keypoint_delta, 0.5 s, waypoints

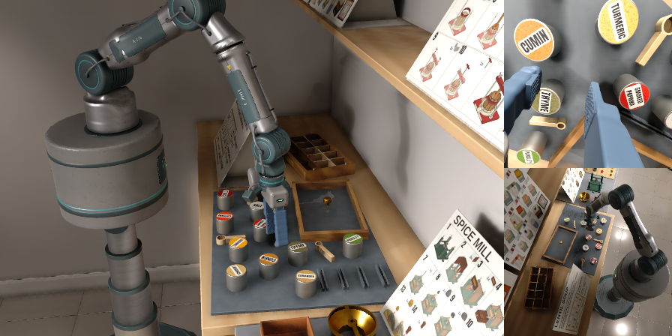R 29 764 1198, 0 100 2, -30 -2 95, 62. Base. Camera 847, -2 43 90, 100 4 0

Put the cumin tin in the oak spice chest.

R476502434500498496500501496 B500500500
